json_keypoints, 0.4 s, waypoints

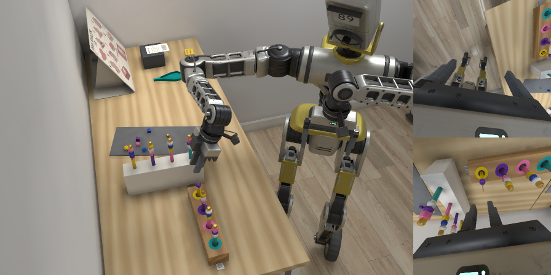R 443 -408 195, 19 -32 -93, 80 59 -4, 25. L 403 -32 340, 0 0 -100, 0 -100 0, 110. Base. Camera 1224 -125 1113, -69 -21 -69, -28 96 -2
{"right": {"points": [419.6, -369.7, 306.0, 424.8, -421.7, 195.6, 460.8, -395.1, 193.9]}, "left": {"points": [402.5, -32.4, 460.0, 402.5, -97.5, 340.0, 402.5, 32.5, 339.9]}, "base": [0.0, 0.0, 0.000]}

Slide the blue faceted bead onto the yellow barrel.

{"right": {"points": [386.5, -446.3, 377.9, 391.5, -491.0, 264.4, 410.7, -450.9, 258.4]}, "left": {"points": [402.2, -32.7, 460.0, 402.2, -97.7, 340.0, 402.2, 32.3, 340.0]}}
